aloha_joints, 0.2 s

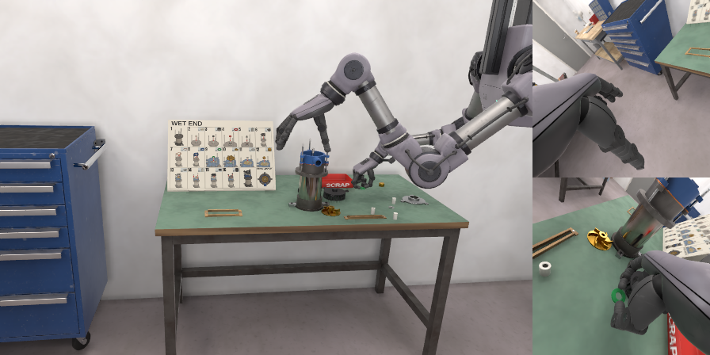R joints -14 42 92 59 -44 -29, 395 -473 65, 0 0 -100, 93 37 0, 10, tips 15 28 108, 22 62 110, 5 44 64, -12 42 58, -27 39 52. L joints 39 3 105 3 -107 1, 589 285 412, 0 0 -100, -100 0 0, 96, tips 15 12 123, 26 -105 124, 5 -106 125, -16 -106 122, -40 -102 103. Torso joints 518. Base. Camera 493 1326 653, 17 -94 -30, -98 -19 4
[0.684, 0.050, 1.838, 0.054, -1.876, 0.015, 1.00, 0.015, 0.012, 0.123, 0.026, -0.105, 0.124, 0.005, -0.106, 0.125, -0.016, -0.106, 0.122, -0.040, -0.102, 0.103, -0.240, 0.733, 1.613, 1.023, -0.771, -0.499, 0.11, 0.015, 0.028, 0.108, 0.022, 0.062, 0.110, 0.005, 0.044, 0.064, -0.012, 0.042, 0.058, -0.027, 0.039, 0.052, 0.518, 0.000, 0.000, 0.000]

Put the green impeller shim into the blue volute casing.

[0.683, 0.050, 1.839, 0.053, -1.876, 0.014, 1.00, 0.015, 0.012, 0.123, 0.026, -0.105, 0.124, 0.005, -0.106, 0.125, -0.016, -0.106, 0.122, -0.040, -0.102, 0.103, -0.214, 0.736, 1.736, 0.795, -0.840, -0.121, 0.00, 0.016, 0.032, 0.107, 0.022, 0.058, 0.108, 0.005, 0.045, 0.064, -0.012, 0.042, 0.058, -0.027, 0.039, 0.052, 0.518, 0.000, 0.000, 0.000]
